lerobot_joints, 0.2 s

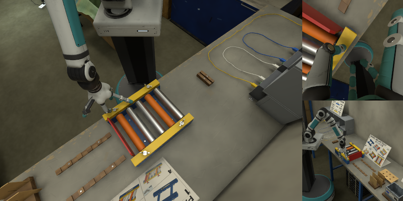R joints 4 29 124 1 27 154, 491 -25 109, 1 0 -100, -93 -37 -1, 50, tips 0 -40 149, 113 -37 129, 18 24 147, -17 24 147, -113 -37 129. Torso joints 744. Camera 758 256 721, -43 -10 -90, -9 99 -7
{"j1.pos": 3.5, "j2.pos": 28.8, "j3.pos": 123.5, "j4.pos": 0.6, "j5.pos": 26.8, "j6.pos": 154.0, "grip.pos": 32, "thumb_x.pos": 0.0, "thumb_y.pos": -39.9, "thumb_z.pos": 149.2, "index_x.pos": 113.0, "index_y.pos": -36.6, "index_z.pos": 129.1, "middle_x.pos": 17.5, "middle_y.pos": 23.9, "middle_z.pos": 146.6, "ring_x.pos": -17.3, "ring_y.pos": 24.4, "ring_z.pos": 146.7, "little_x.pos": -113.0, "little_y.pos": -36.8, "little_z.pos": 129.0, "t1.pos": 744.0}

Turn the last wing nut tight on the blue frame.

{"j1.pos": 3.3, "j2.pos": 28.0, "j3.pos": 125.3, "j4.pos": 0.4, "j5.pos": 26.4, "j6.pos": 154.2, "grip.pos": 23, "thumb_x.pos": 0.0, "thumb_y.pos": -25.8, "thumb_z.pos": 144.7, "index_x.pos": 112.4, "index_y.pos": -36.7, "index_z.pos": 129.1, "middle_x.pos": 17.5, "middle_y.pos": 24.0, "middle_z.pos": 146.5, "ring_x.pos": -17.4, "ring_y.pos": 24.4, "ring_z.pos": 146.6, "little_x.pos": -113.1, "little_y.pos": -36.6, "little_z.pos": 128.9, "t1.pos": 744.0}
